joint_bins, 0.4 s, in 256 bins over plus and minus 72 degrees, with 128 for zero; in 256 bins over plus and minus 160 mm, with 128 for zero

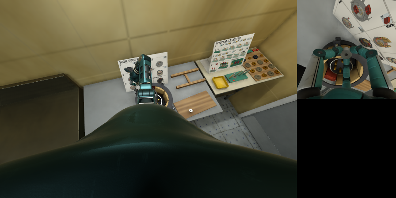R joints -2 37 57 37 -107 69, 562 79 177, 7 1 -100, 48 -88 2, 21, tips 0 -20 151, 16 9 151, -16 9 151. Torso joints 839. Base. Camera 90 -1 911, 41 -1 -91, -2 -100 0

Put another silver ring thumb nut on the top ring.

125 125 127 128 128 129 12 128 128 128 128 128 128 128 128 128 128 128 128 128
